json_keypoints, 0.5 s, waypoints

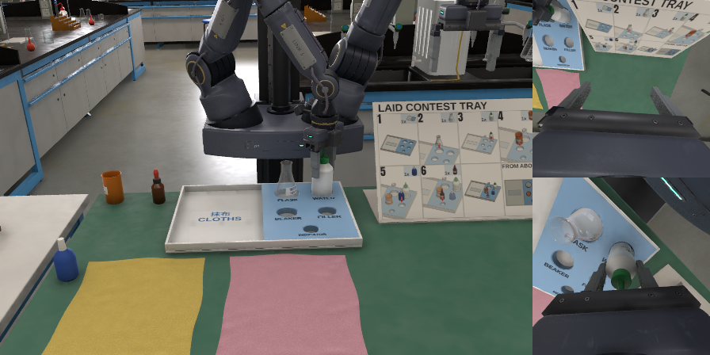R 285 96 892, 0 0 -100, -71 70 0, 53. L 437 361 1187, 0 0 -100, 0 100 0, 110. Base. Camera 1477 -69 1404, -91 1 -41, 2 100 -2
{"right": {"points": [285.0, 95.6, 1011.9, 311.1, 70.4, 891.9, 259.3, 121.5, 892.0]}, "left": {"points": [437.6, 361.3, 1307.3, 437.4, 426.1, 1187.2, 437.3, 296.1, 1187.4]}, "base": [0.0, 0.0, 0.000]}

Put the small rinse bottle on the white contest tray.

{"right": {"points": [284.1, 96.2, 1013.1, 317.6, 63.7, 893.4, 252.1, 128.0, 892.8]}, "left": {"points": [437.3, 361.3, 1307.3, 437.2, 426.2, 1187.2, 437.1, 296.2, 1187.4]}}
